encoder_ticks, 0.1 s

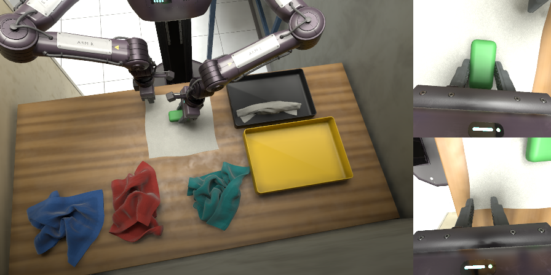R joints 98 36 -119 130 -67 -10 91, 312 -125 36, 0 0 -100, 100 0 0, 29. L joints 86 29 -108 108 -51 -4 76, 401 -21 30, 0 -38 -93, -100 1 0, 42. Torso joints 705. Base. Camera 838 -23 1012, -32 8 -94, 15 99 3
3167,2459,697,3530,1284,1935,3079,29,3032,2375,821,3278,1473,2000,2908,42,705,0,0,2048

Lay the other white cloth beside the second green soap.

3184,2457,689,3536,1290,1944,3083,29,3031,2372,821,3277,1474,1998,2908,37,701,0,0,2048
